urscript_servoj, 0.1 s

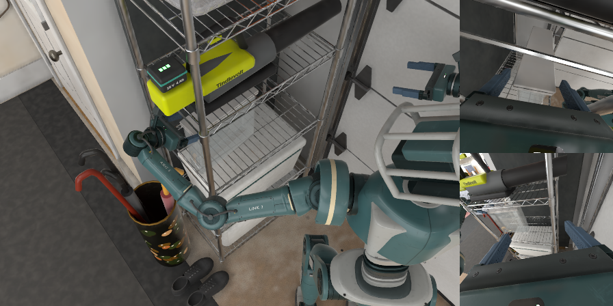R joints 154 44 -126 126 -48 9 1, 401 2 428, 43 84 -32, 89 -46 0, 110. L joints -43 69 82 61 -55 105 -72, 276 645 276, 69 -59 -42, -65 -76 -1, 100. Torso joints 373. Camera -470 395 1284, 54 9 -84, 12 -99 -3
servoj([2.6956, 0.7594, -2.2038, 2.1904, -0.8359, 0.1489, 0.0210]) # right
rq_move(0) # right
servoj([-0.7470, 1.2004, 1.4360, 1.0665, -0.9608, 1.8246, -1.2599]) # left
rq_move(24) # left
set_torso([0.373])

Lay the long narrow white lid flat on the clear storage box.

rq_move(9) # left
